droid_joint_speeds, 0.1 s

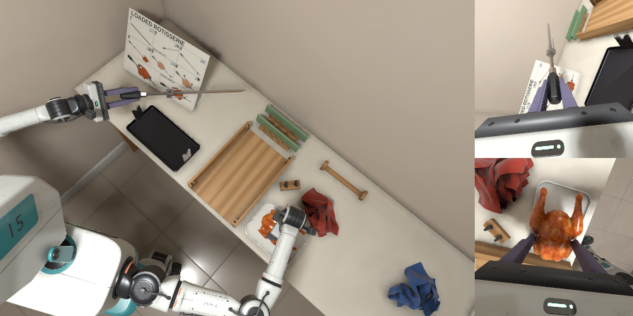R joints 103 93 -100 86 -91 93 102, 352 -607 114, 0 0 -100, -95 33 0, 98. L joints 92 44 -85 100 -112 34 -26, 647 52 297, 69 -60 -41, -64 -23 -73, 27. Torso joints 395. Base. Camera 169 -391 1286, 33 1 -94, 27 -96 9

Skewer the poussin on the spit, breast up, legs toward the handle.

[-0.01, -0.10, 0.13, 0.14, 0.02, 0.12, -0.68, 0.27, 0.00, 0.02, 0.00, 0.01, 0.00, 0.00, 0.00, 1.00, 0.000, 0.000, 0.000, 0.00]
